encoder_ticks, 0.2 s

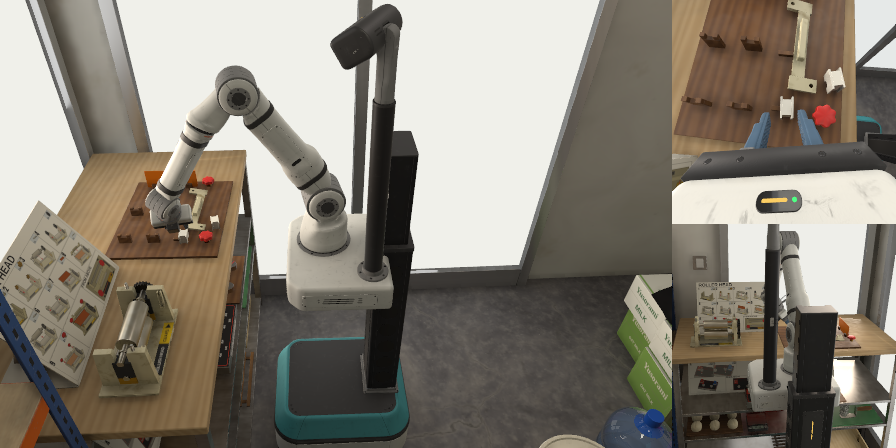R joints -11 26 122 -52 47 131, 508 -44 93, 8 -57 -82, -98 -18 3, 39. Torso joints 556. Base. Camera 84 1231 1099, -4 -78 -62, -100 4 1
1923,2343,3436,1461,2588,3541,39,556,0,0,2048

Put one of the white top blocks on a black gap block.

1948,2372,3430,1460,2579,3591,39,556,0,0,2048
